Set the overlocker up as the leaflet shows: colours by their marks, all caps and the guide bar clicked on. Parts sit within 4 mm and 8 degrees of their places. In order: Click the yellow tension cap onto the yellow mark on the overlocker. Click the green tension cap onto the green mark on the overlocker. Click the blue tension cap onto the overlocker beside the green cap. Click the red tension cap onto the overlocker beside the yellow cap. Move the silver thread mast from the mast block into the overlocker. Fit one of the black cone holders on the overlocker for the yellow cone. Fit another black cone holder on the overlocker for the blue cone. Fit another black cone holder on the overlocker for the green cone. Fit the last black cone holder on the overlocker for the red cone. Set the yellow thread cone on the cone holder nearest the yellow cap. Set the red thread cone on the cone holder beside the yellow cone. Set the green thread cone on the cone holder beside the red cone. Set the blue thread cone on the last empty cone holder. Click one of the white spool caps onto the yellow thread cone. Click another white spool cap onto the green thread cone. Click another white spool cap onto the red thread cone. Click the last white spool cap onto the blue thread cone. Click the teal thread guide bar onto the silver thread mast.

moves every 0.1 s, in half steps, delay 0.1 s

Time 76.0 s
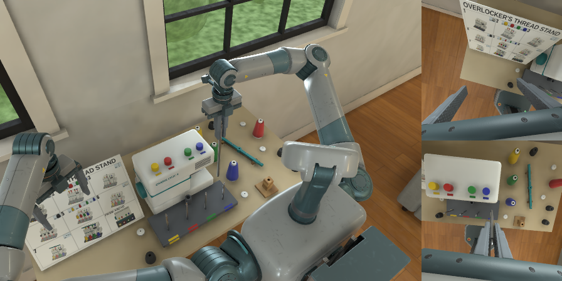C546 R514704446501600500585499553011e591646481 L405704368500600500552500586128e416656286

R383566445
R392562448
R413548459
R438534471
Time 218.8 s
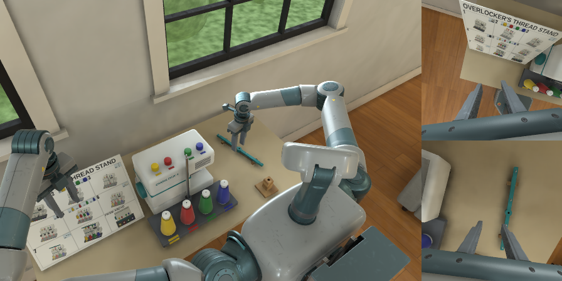C546 R543777503500600499568501573048e625689491 L405703369500600500552500586048e413664289

R525558575503498501500
R517538548
R509520525
hold
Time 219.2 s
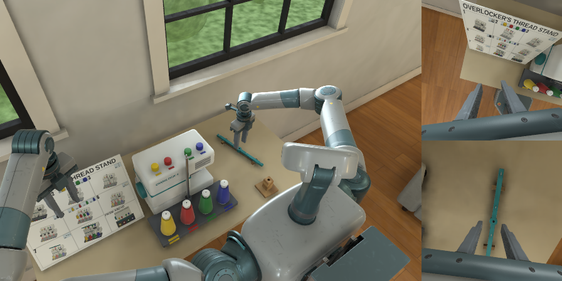C546 R546786515500600500567500574048e625695491 L405703369500600500552500586048e413664289

hold
hold
hold
R502512499
R500526500
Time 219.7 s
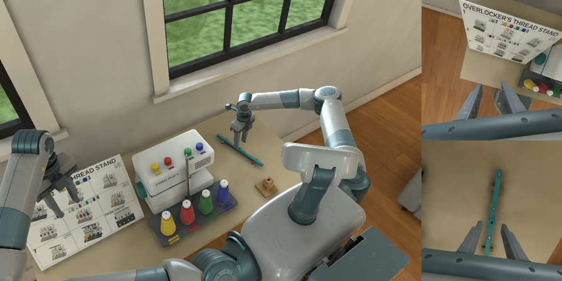C546 R546787516500600500567500574048e625695491 L405703369500600500552500586048e413664289

R500548500
R500560500
R500558500
R502546499
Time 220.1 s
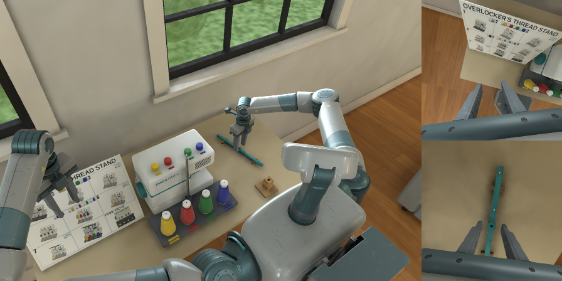C546 R546794516500600500567500574048e623698491 L405703369500600500552500586048e413664289

R502526499
hold
R502504499
R502500499500500500460
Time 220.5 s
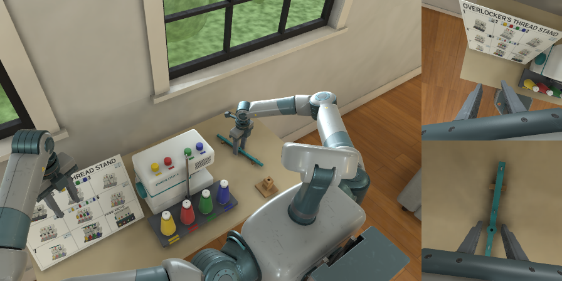C546 R546799516500600500567500574048e622702491 L405703369500600500552500586048e413664289

R502500499500500500460
R502498499500500500466
hold
R502496499
R502486499
R501468497500502500500
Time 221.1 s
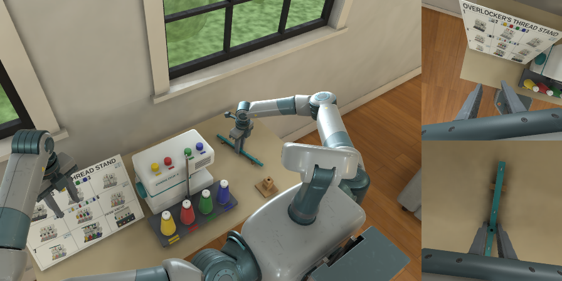C546 R546799516500600500567500574023e622702491 L405703369500600500552500586048e413664289

R499440491500508500500
R494414480500516500500e508454502
R490392463500528500500e508442502 Le499496503
R482376447500538500500
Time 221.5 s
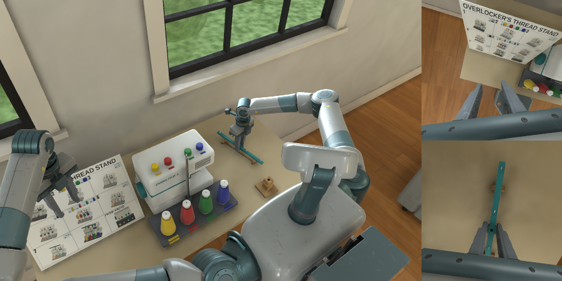C546 R545790514500600500571500570023e624696491 L405703369500600500552500586048e413664289

R479372435498546501500
R476374427498550501500
R475380425497552499500
R474386424497554499500
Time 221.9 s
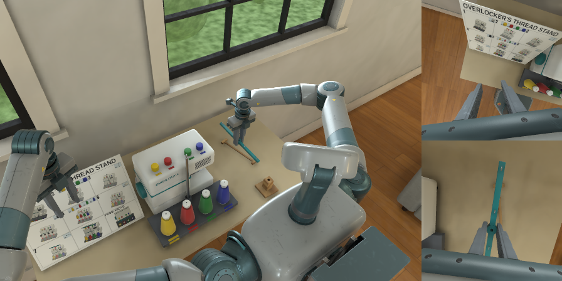C546 R542773506500600501584500554023e625688491 L405703369500600500552500586048e413664289

R474392424499554498500e477440498
R473396422500554500500
R471400423500552500500
R471402423500552500500
